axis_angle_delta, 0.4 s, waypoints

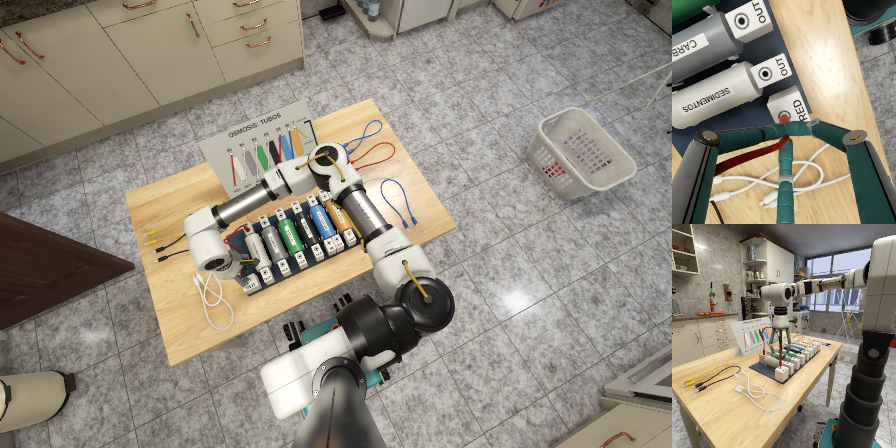R 358 159 127, 0 0 -100, -60 80 1, 1, tips 0 -4 200, 6 2 201, -8 7 200. Base. Camera 47 -27 1121, 32 -16 -93, -44 -90 0

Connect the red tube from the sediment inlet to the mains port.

position: 0.2 -0.2 -1.4; rotation: -0.17 -0.88 0.44 0.1; gripper: 0.3; thumb: 0.0 1.2 -0.5; index: -1.5 -0.7 -0.7; middle: 1.5 -1.1 -0.6
